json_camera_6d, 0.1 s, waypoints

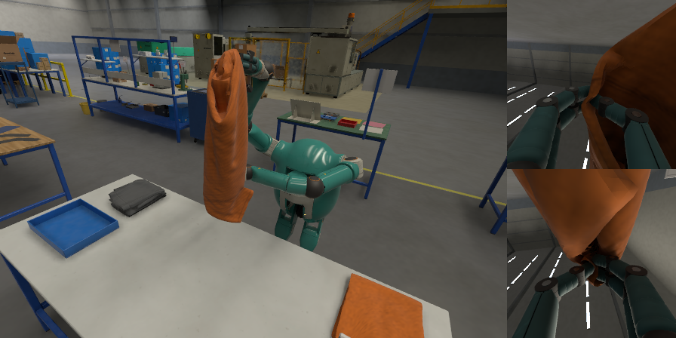R -65 -318 706, -45 22 -87, 89 20 -41, 0, tips 0 -5 141, 12 9 145, -12 8 145. L -180 89 951, -65 32 -69, 76 33 -56, 0, tips 0 5 141, 12 -7 144, -12 -6 144. Base. Camera 909, 5 -89 -45
{"right": {"position": [-0.065, -0.318, 0.706], "rotation": [-0.086, 0.955, 0.282, 0.889, 0.201, -0.411], "gripper": 0.000, "thumb": [0.000, -0.005, 0.141], "index": [0.012, 0.009, 0.145], "middle": [-0.012, 0.008, 0.145]}, "left": {"position": [-0.180, 0.089, 0.951], "rotation": [-0.052, 0.889, 0.456, 0.760, 0.331, -0.560], "gripper": 0.000, "thumb": [0.000, 0.005, 0.141], "index": [0.012, -0.007, 0.144], "middle": [-0.012, -0.006, 0.144]}, "base": [0.000, 0.000, 0.000]}

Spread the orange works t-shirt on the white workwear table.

{"right": {"position": [-0.080, -0.317, 0.712], "rotation": [-0.084, 0.954, 0.287, 0.890, 0.201, -0.410], "gripper": 0.001, "thumb": [0.000, 0.016, 0.128], "index": [0.012, -0.012, 0.134], "middle": [-0.012, -0.010, 0.135]}, "left": {"position": [-0.169, 0.085, 0.949], "rotation": [-0.014, 0.909, 0.417, 0.756, 0.282, -0.591], "gripper": 0.000, "thumb": [0.000, -0.016, 0.128], "index": [0.012, 0.010, 0.135], "middle": [-0.012, 0.010, 0.136]}, "base": [0.000, 0.000, 0.000]}
